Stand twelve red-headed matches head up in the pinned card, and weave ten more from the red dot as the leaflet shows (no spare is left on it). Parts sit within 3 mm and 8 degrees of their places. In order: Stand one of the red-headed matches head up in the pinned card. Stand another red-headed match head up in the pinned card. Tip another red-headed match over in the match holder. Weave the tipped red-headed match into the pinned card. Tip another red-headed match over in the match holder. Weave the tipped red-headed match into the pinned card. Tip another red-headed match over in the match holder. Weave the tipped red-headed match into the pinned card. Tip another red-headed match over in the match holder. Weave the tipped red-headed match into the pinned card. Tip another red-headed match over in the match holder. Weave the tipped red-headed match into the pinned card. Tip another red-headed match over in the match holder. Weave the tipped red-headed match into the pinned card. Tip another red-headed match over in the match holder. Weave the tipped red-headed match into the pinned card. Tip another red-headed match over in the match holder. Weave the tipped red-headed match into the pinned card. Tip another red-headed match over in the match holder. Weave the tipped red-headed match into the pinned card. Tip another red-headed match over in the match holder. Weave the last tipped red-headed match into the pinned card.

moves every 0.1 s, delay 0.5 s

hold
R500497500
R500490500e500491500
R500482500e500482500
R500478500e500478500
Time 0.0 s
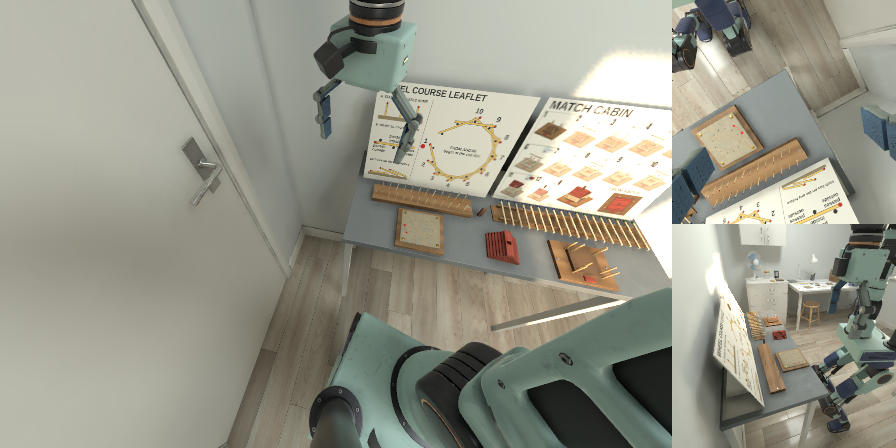C557 R513568339499600500412499547138e540496256

R500478500e500479500
R500481500e500480500
R500488500e500484500
hold
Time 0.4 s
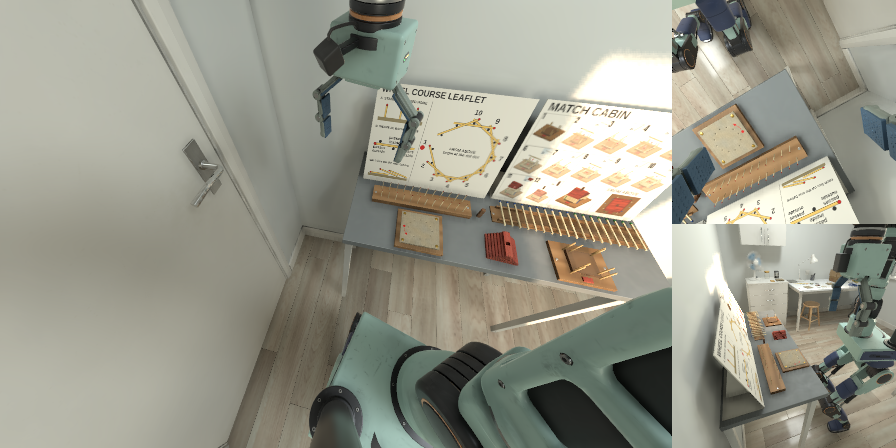C557 R513567339499600500412499547138e540496255

hold
hold
hold
hold
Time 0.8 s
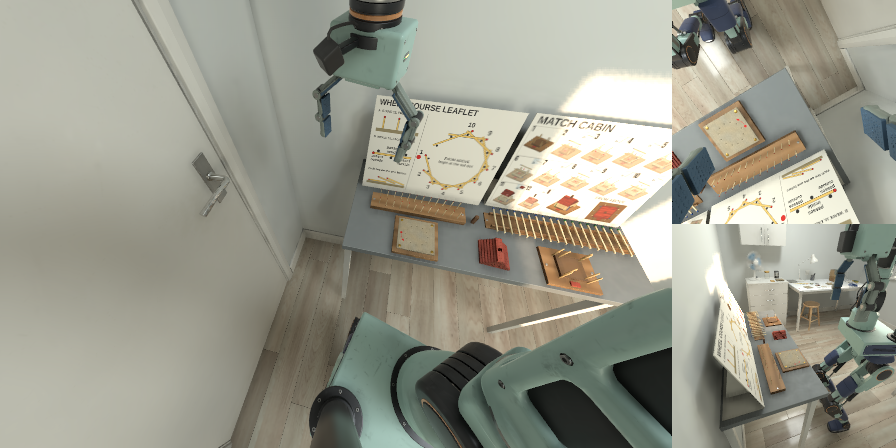C557 R513567339499600500412499547138e540497255

R508504502500500500460
R518510503500499500460
R531516505500498500460
R540520507500498500460
R545523508500498500460
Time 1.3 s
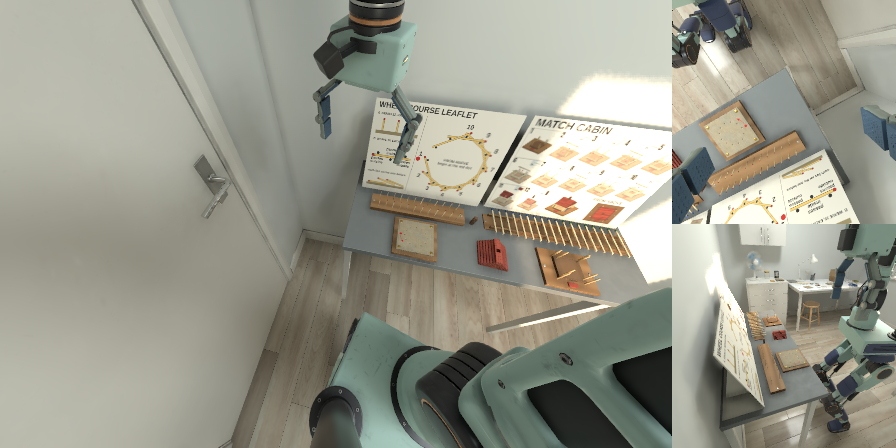C557 R513568339499600500412499547138e540496256

R548525509500497500460
R548525509500496499460
R547525509500496499460
R547524509500496499460
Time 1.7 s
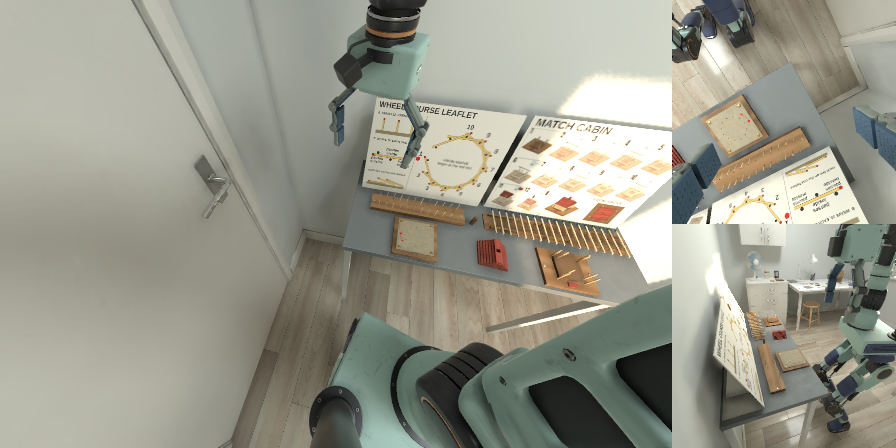C557 R523573341499600500411499545115e542496256

R547524509500496499462
R548525509501495499500
R548525509501495500500
R548525508500496500500
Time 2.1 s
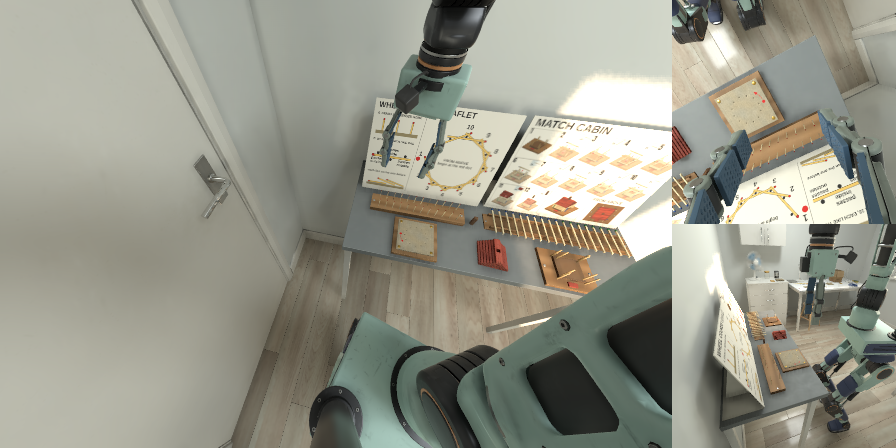C557 R544584345499600500409499541057e543496261

R547524509500496499500
R547525509501496499500
R547526509501496499500
R545529508501497499500
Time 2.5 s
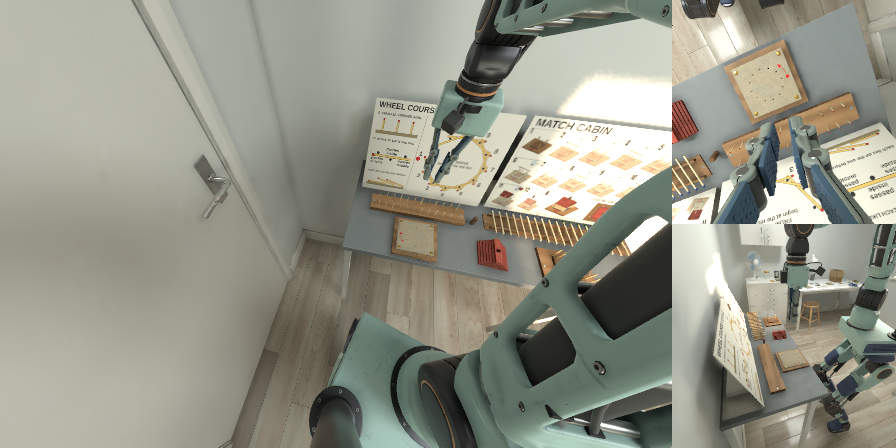C557 R565595350499600500406499534012e546499270

R541532508501497499500e515518529
R536535507500497499500
R529535506500498499500
R520532505501499499500
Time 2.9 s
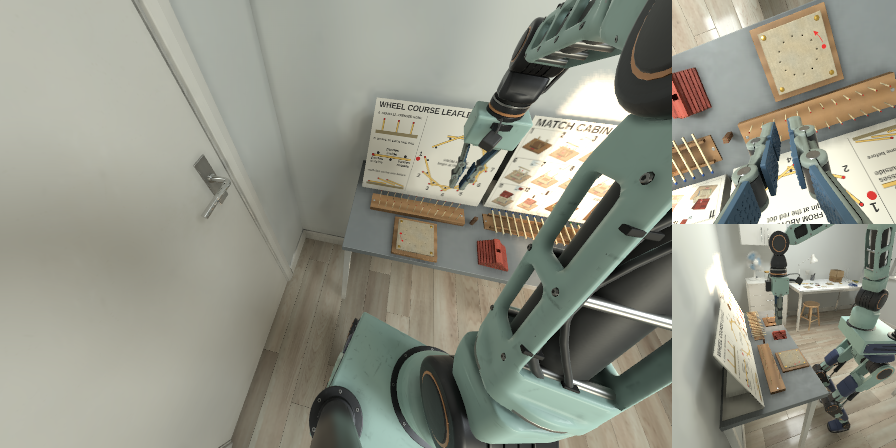C557 R586606354499600500404499528012e551504282

R511527502
R504519501
R501512501
R500506500
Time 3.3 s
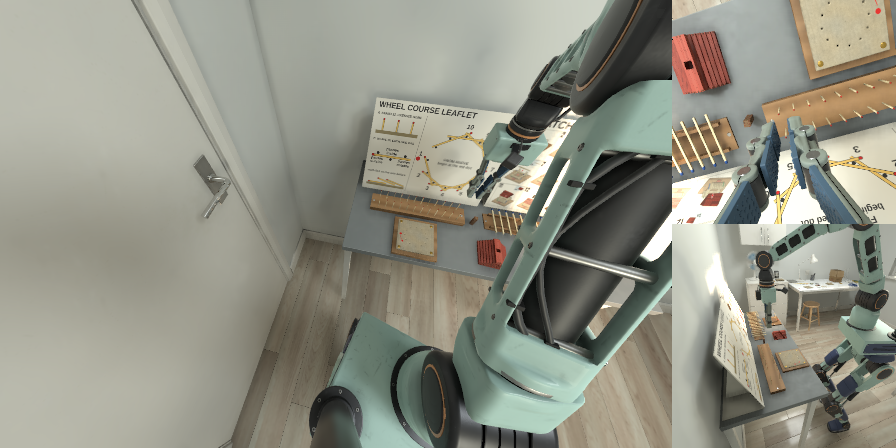C557 R603621357499600499403499524012e559513295

hold
hold
hold
R502508500500499500500
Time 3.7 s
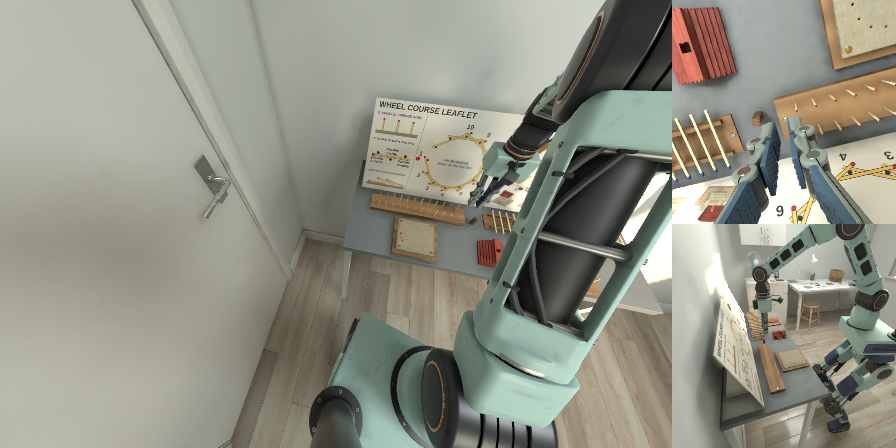C557 R608631358500600500403500524012e561516298

R505516500
R505521500500499500500
R503522500
R501518500
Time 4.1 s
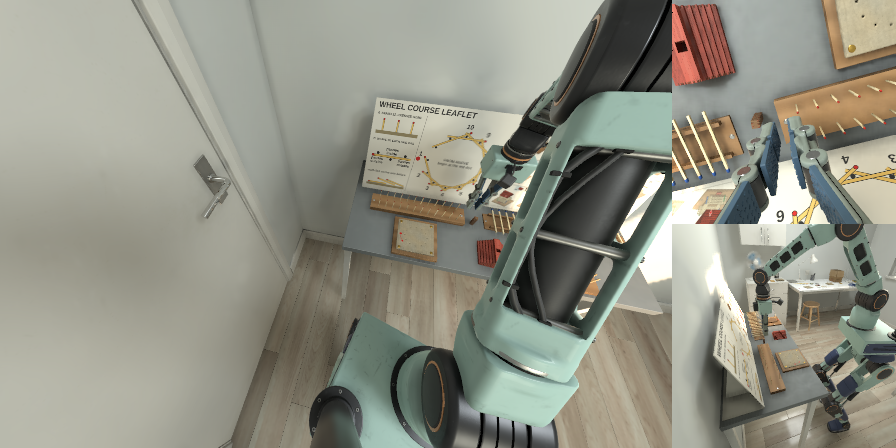C557 R608632358500600500403500524012e561516299

R500512500
R500506500
R500503500
R500501500
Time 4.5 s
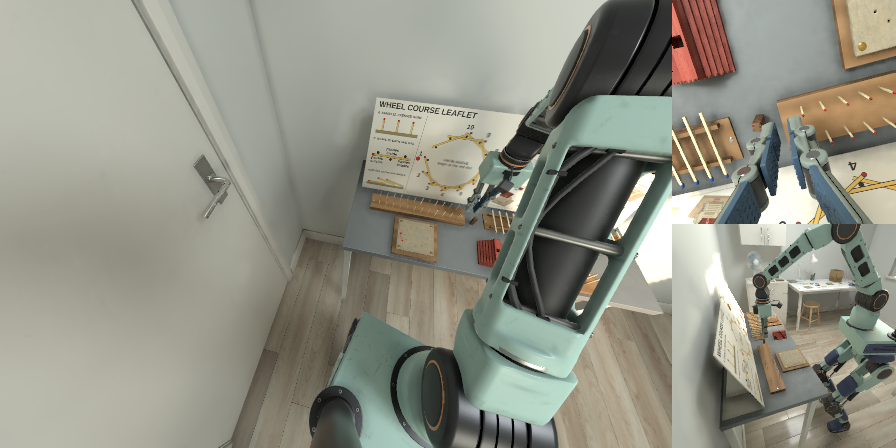C557 R609639358500600500402500522012e564520302

hold
hold
R500492500
R498484500
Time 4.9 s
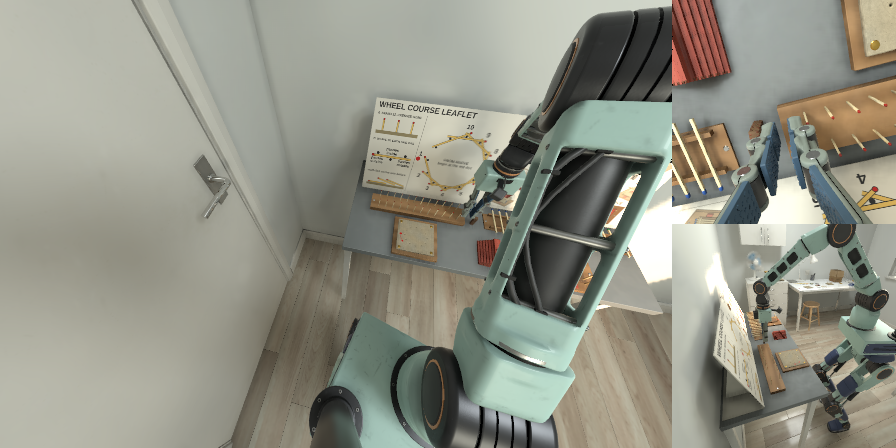C557 R610644358500600500402500522012e565522304

R490483502
R483488504
R486502503
R494515501
R498518501
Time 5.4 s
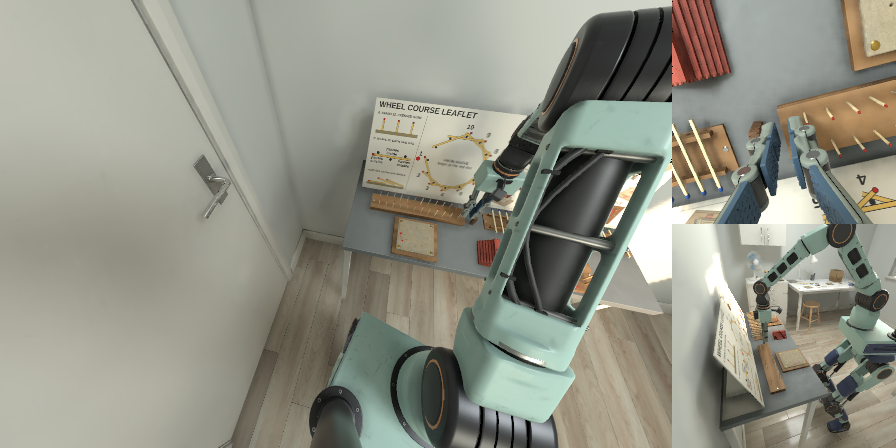C557 R609642358500600500402500522012e564520302

R499511500
R500505500
R500502500
hold
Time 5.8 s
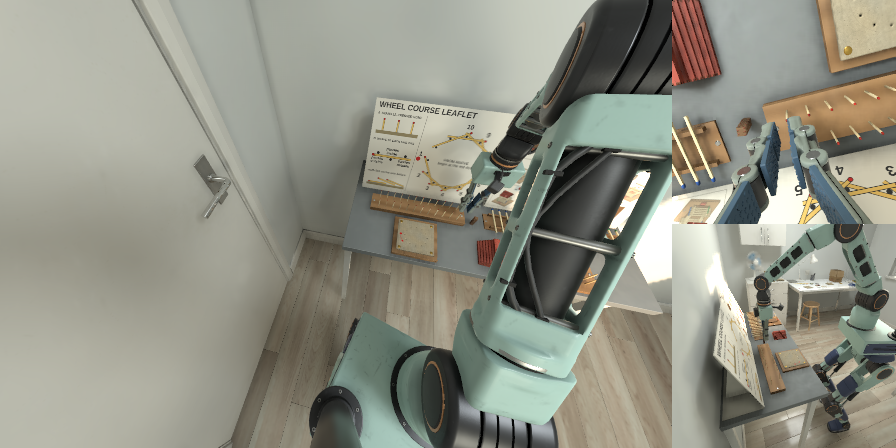C557 R605639359500600500402500522012e561518301

hold
R500499500500500500488
hold
hold
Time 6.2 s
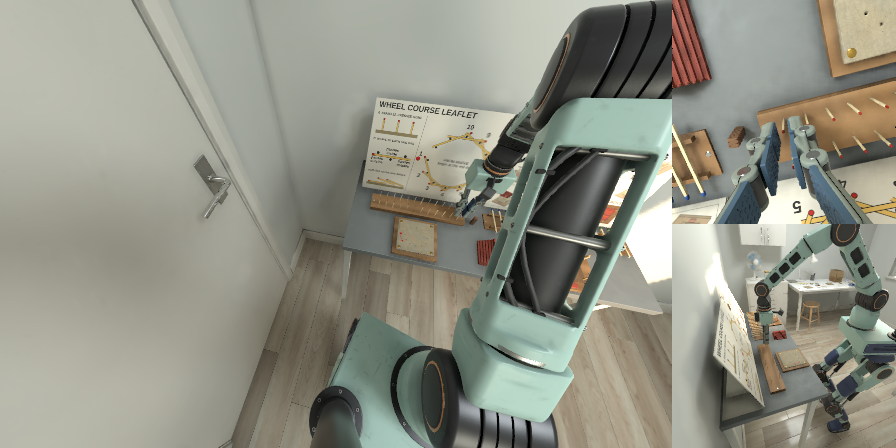C557 R604644359500600500402500522012e562521303

hold
hold
hold
hold
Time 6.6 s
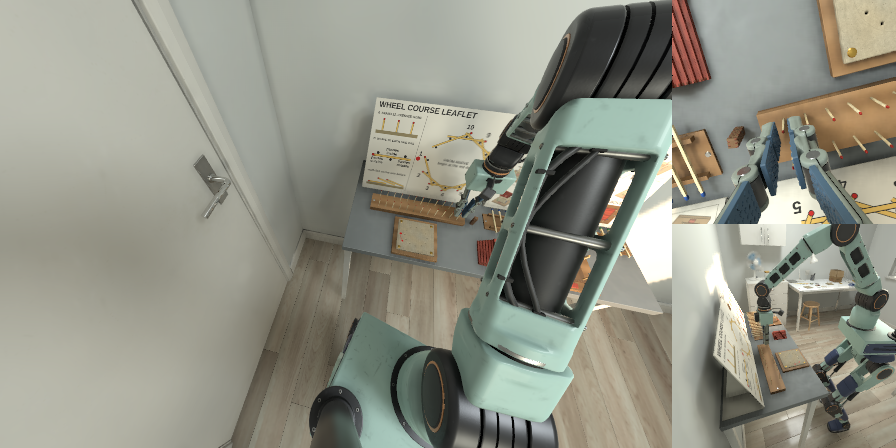C557 R604644359500600500402500522010e562521303

hold
R500491500
R500481500
R495469498
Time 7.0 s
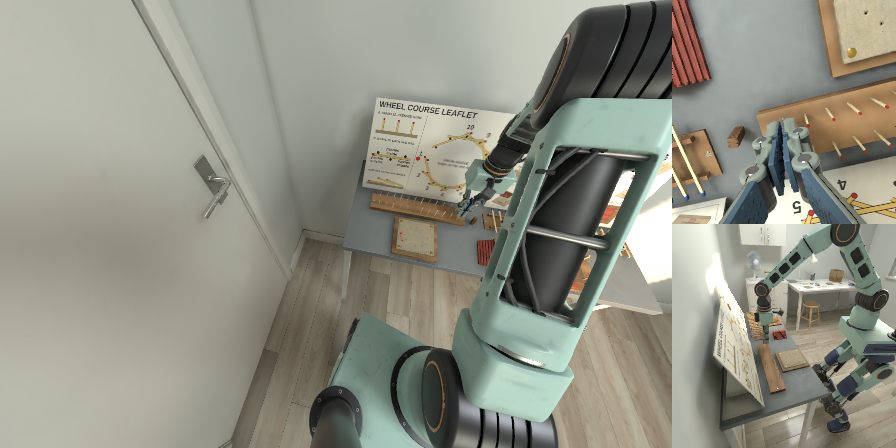C557 R604644359500600500402500522001e562520303

R488464496e486483483
R472474491e480481482
R456489487e477482481
R449498484
R449500484
